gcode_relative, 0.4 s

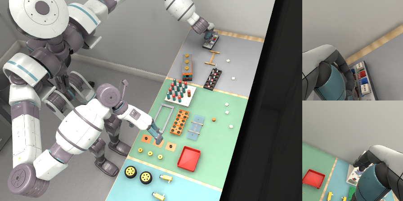R 627 -123 408, 0 0 -100, 100 0 0, 119, tips 21 -14 152, 30 130 154, 6 130 155. L 455 823 30, 0 2 -100, 19 -98 -1, 0, tips 24 -50 132, 28 -64 133, 9 -54 84. Base. Camera 1128 -562 1558, -40 42 -82, 83 54 -14

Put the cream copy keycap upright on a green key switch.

T2 G91 G1 X3.2 Y-2.2 Z26.0 A0.0 B0.0 C0.3 S0.0
T2 M100 (thumb) -2.2 15.1 8.3
T2 M100 (index) -3.4 -14.9 9.2
T2 M100 (middle) 0.1 0.0 3.6
